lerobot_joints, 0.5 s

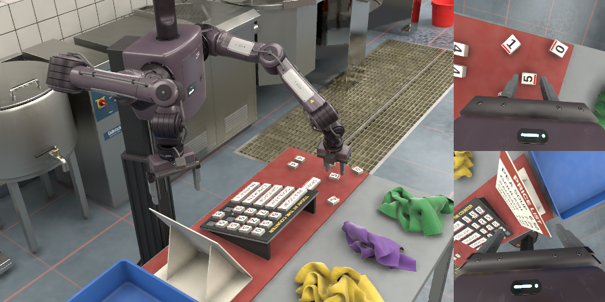R joints 32 127 -30 117 -81 30 -37, 289 -502 318, 0 0 -100, -68 -73 0, 110. L joints 87 -8 -134 39 -69 19 -138, 614 109 48, 5 27 -96, 99 -17 0, 46. Torso joints 785. Base. Camera 852 -1497 1145, -32 78 -53, 94 35 -6
{"right_j1.pos": 31.6, "right_j2.pos": 126.8, "right_j3.pos": -30.1, "right_j4.pos": 116.8, "right_j5.pos": -81.3, "right_j6.pos": 30.3, "right_j7.pos": -37.0, "right_grip.pos": 100, "left_j1.pos": 87.3, "left_j2.pos": -7.9, "left_j3.pos": -134.4, "left_j4.pos": 38.5, "left_j5.pos": -68.7, "left_j6.pos": 19.4, "left_j7.pos": -137.7, "left_grip.pos": 42, "t1.pos": 784.9, "forward.pos": 0.0, "left.pos": 0.0, "turn_left.pos": 0.0}

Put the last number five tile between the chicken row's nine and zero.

{"right_j1.pos": 31.6, "right_j2.pos": 126.8, "right_j3.pos": -30.1, "right_j4.pos": 116.8, "right_j5.pos": -81.3, "right_j6.pos": 30.3, "right_j7.pos": -37.0, "right_grip.pos": 100, "left_j1.pos": 85.6, "left_j2.pos": -9.4, "left_j3.pos": -135.7, "left_j4.pos": 36.1, "left_j5.pos": -68.3, "left_j6.pos": 19.9, "left_j7.pos": -138.3, "left_grip.pos": 42, "t1.pos": 784.9, "forward.pos": 0.0, "left.pos": -0.2, "turn_left.pos": 0.0}
